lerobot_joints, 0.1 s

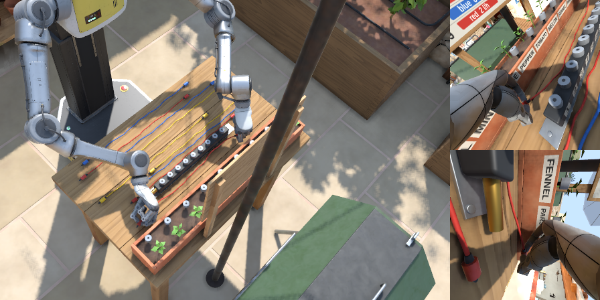R joints 46 44 -78 76 -4 -67 46, 750 -392 40, 20 -80 -57, 97 25 0, 0, tips 18 41 122, 19 64 124, 7 49 66, -11 47 60. L joints 46 35 -55 81 46 -49 19, 746 154 36, 0 0 -100, -85 53 0, 0, tips 18 -41 121, 20 -63 122, 7 -48 67, -11 -47 60. Torso joints 788. Base. Camera 1229 -707 1708, -25 41 -88, 72 68 11
{"right_j1.pos": 46.3, "right_j2.pos": 44.3, "right_j3.pos": -77.9, "right_j4.pos": 75.9, "right_j5.pos": -4.3, "right_j6.pos": -67.3, "right_j7.pos": 46.3, "right_grip.pos": 0, "right_thumb_x.pos": 18.0, "right_thumb_y.pos": 40.8, "right_thumb_z.pos": 122.5, "right_index_x.pos": 19.1, "right_index_y.pos": 64.4, "right_index_z.pos": 123.6, "right_middle_x.pos": 6.8, "right_middle_y.pos": 48.9, "right_middle_z.pos": 66.5, "right_ring_x.pos": -11.3, "right_ring_y.pos": 46.6, "right_ring_z.pos": 59.8, "left_j1.pos": 45.9, "left_j2.pos": 35.3, "left_j3.pos": -54.6, "left_j4.pos": 80.6, "left_j5.pos": 46.1, "left_j6.pos": -49.1, "left_j7.pos": 19.1, "left_grip.pos": 0, "left_thumb_x.pos": 18.1, "left_thumb_y.pos": -40.7, "left_thumb_z.pos": 121.2, "left_index_x.pos": 19.6, "left_index_y.pos": -63.5, "left_index_z.pos": 122.2, "left_middle_x.pos": 6.8, "left_middle_y.pos": -48.4, "left_middle_z.pos": 67.4, "left_ring_x.pos": -10.8, "left_ring_y.pos": -47.0, "left_ring_z.pos": 60.1, "t1.pos": 788.2, "forward.pos": 0.0, "left.pos": 0.0, "turn_left.pos": 0.0}

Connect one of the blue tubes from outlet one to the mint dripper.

{"right_j1.pos": 46.6, "right_j2.pos": 45.6, "right_j3.pos": -76.9, "right_j4.pos": 79.3, "right_j5.pos": -3.0, "right_j6.pos": -70.2, "right_j7.pos": 45.1, "right_grip.pos": 0, "right_thumb_x.pos": 19.0, "right_thumb_y.pos": 54.6, "right_thumb_z.pos": 116.3, "right_index_x.pos": 20.9, "right_index_y.pos": 52.7, "right_index_z.pos": 118.7, "right_middle_x.pos": 6.8, "right_middle_y.pos": 48.4, "right_middle_z.pos": 67.1, "right_ring_x.pos": -11.3, "right_ring_y.pos": 46.7, "right_ring_z.pos": 59.9, "left_j1.pos": 45.4, "left_j2.pos": 36.4, "left_j3.pos": -53.4, "left_j4.pos": 84.2, "left_j5.pos": 43.7, "left_j6.pos": -52.2, "left_j7.pos": 23.5, "left_grip.pos": 0, "left_thumb_x.pos": 21.1, "left_thumb_y.pos": -65.7, "left_thumb_z.pos": 108.2, "left_index_x.pos": 22.9, "left_index_y.pos": -41.4, "left_index_z.pos": 109.7, "left_middle_x.pos": 6.8, "left_middle_y.pos": -48.4, "left_middle_z.pos": 67.3, "left_ring_x.pos": -10.8, "left_ring_y.pos": -47.0, "left_ring_z.pos": 60.2, "t1.pos": 788.3, "forward.pos": 0.0, "left.pos": 0.0, "turn_left.pos": 0.0}
